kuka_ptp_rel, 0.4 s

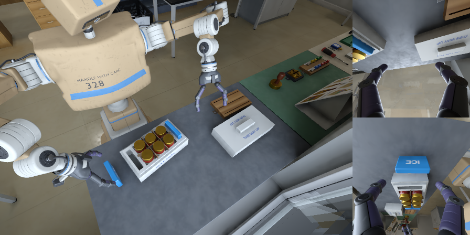R joints 119 29 -111 87 -61 37 -28, 450 -153 127, -3 41 -91, -100 -7 0, 112, tips 0 -64 146, 0 64 147. L joints 134 66 -105 127 -73 1 48, 437 332 177, 55 -15 -82, 26 97 0, 108, tips 0 62 146, 0 -62 147. Torso joints 408. Base. Camera 750 -44 741, -49 31 -82, 51 86 2

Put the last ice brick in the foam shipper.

R: PTP_REL {A1 -2.12, A2 -1.26, A3 -0.75, A4 -1.49, A5 1.51, A6 0.21, A7 -2.90}
R: GRIP(111.3)
L: PTP_REL {A1 -0.20, A2 0.13, A3 -0.05, A4 0.09, A5 0.12, A6 -0.22, A7 -0.08}
